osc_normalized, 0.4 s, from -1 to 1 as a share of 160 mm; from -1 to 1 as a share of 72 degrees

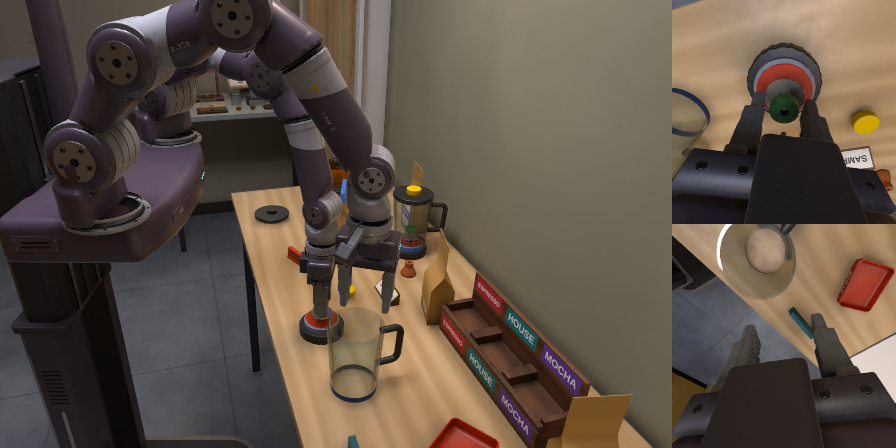R 470 -232 250, 0 0 -100, 96 -27 0, 58. L 398 -1 79, 0 0 -100, 15 99 0, 41. Base. Camera 405 -928 746, 2 89 -46, 100 -2 1

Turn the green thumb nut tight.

[0.000, 0.000, 0.000, 0.000, 0.000, 0.000, -0.23, 0.000, -0.004, -0.004, 0.001, 0.000, 0.707, 0.14, 0.000, 0.000, 0.000]
